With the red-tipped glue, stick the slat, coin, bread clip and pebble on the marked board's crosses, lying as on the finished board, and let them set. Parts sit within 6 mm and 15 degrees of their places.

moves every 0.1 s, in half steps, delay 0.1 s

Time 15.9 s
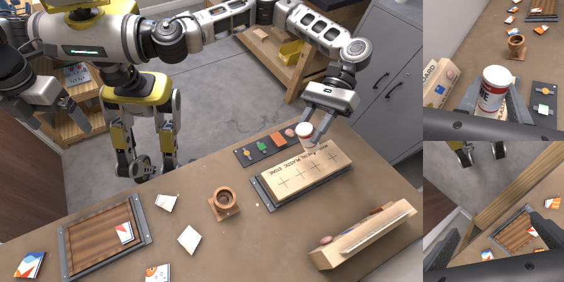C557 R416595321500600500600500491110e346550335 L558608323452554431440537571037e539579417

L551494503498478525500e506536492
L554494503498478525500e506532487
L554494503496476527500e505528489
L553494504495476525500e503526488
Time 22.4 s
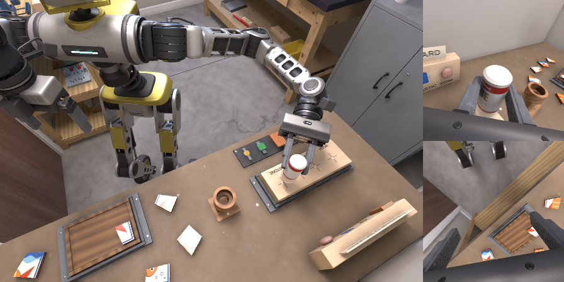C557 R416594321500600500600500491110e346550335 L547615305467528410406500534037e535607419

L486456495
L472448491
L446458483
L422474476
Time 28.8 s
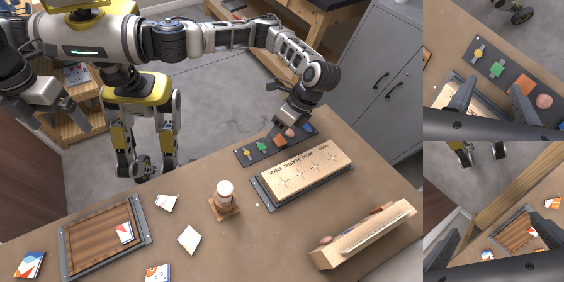C557 R416594321500600500600500491110e346550335 L544632342474597494568522570053e540593413

L526504518501526477500e498484511
L525504520503526478500e498476511
L524506518502528479500
L525510517500526478500
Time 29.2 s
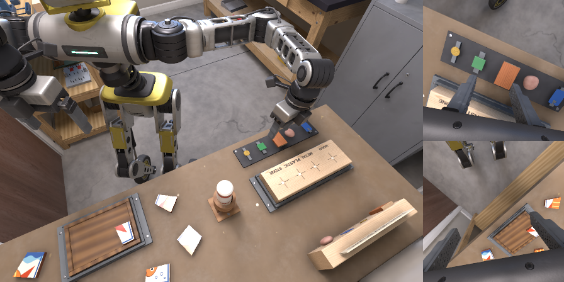C557 R416594321500600500600500491110e346550335 L550633346490600499584508554053e540589416

L518526512500520483500
L510542510502512489500
L507542504501506496500
L503534502
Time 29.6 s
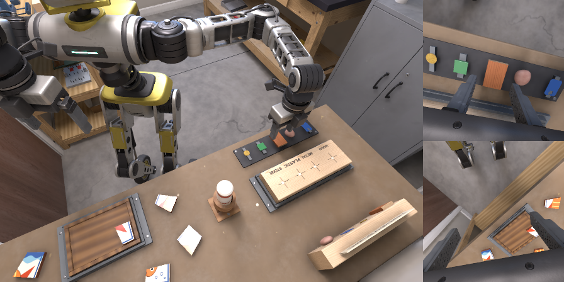C557 R416594321500600500600500491110e346550335 L553641348500600500589500545053e539589419

L500520500
hold
hold
hold
L500500500500500500492
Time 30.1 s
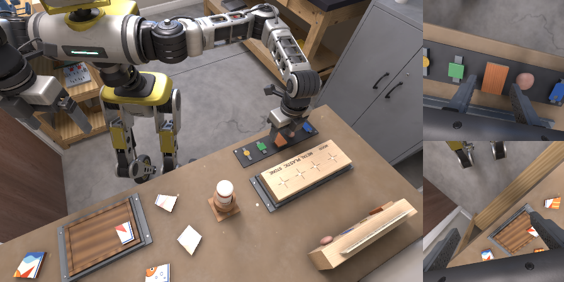C557 R416594321500600500600500491110e346550335 L553643348500600500589501545053e539589419

hold
hold
hold
L499504502
L499512502
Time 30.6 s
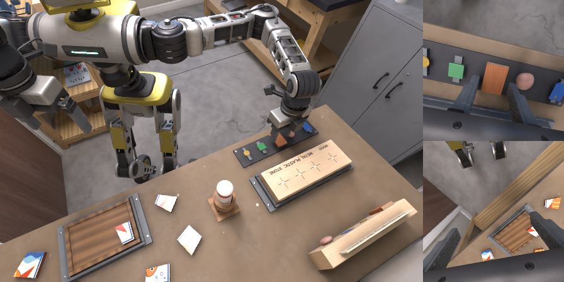C557 R416594321500600500600500491110e346550335 L553643348500600500589501545045e538589419

L499520502
L502522501500502500500
L502516501
L500506500
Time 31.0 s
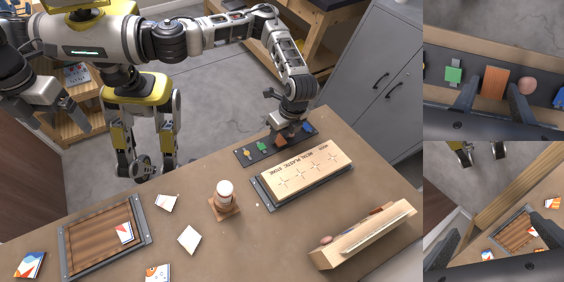C557 R416594321500600500600500491110e346550335 L553647348499600500590501544045e538589419

hold
hold
L500500500500500500460
L500500500500500500460
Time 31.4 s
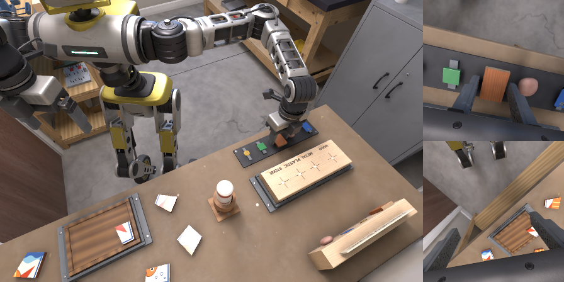C557 R416594321500600500600500491110e346550335 L553648348499600500590501544039e538589419

L500500500500500500461
hold
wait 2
L500488500e499508502
L503474499
